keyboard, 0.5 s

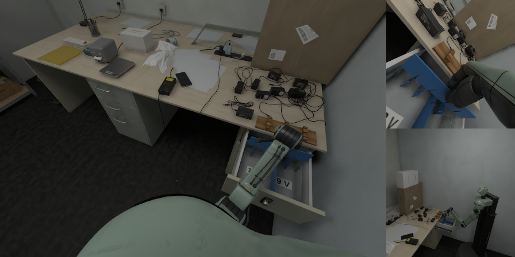R 425 679 425, 30 95 -8, 38 -4 92, 0, tips 19 47 148, 31 63 150, 7 65 149, -13 52 67. Base. Head -18 52. Camera 858, 0 79 62, 100 0 0

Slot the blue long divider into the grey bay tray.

> d2 f28 w5
